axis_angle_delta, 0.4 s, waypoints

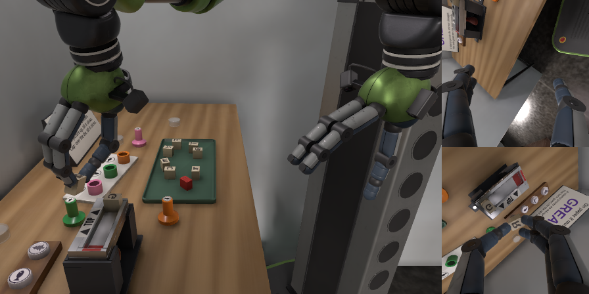R 501 68 143, 37 22 -90, 71 57 43, 14, tips 0 -16 145, 12 17 147, -12 12 145. L 189 222 156, 51 0 -86, -86 0 -51, 126, tips 0 75 145, 12 -74 147, -12 -74 147. Base. Camera 476 485 370, -36 -82 -44, -92 39 2

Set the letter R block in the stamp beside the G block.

right position: -0.6 2.8 0.0; rotation: -0.27 -0.02 0.96 42.6; gripper: 0.0; thumb: 0.0 0.4 -0.2; index: 0.0 -0.6 -0.2; middle: 0.0 0.0 0.0
left position: 0.0 0.0 0.0; rotation: 0.39 -0.92 -0.08 0.2
base: 0.0 0.0 0.0
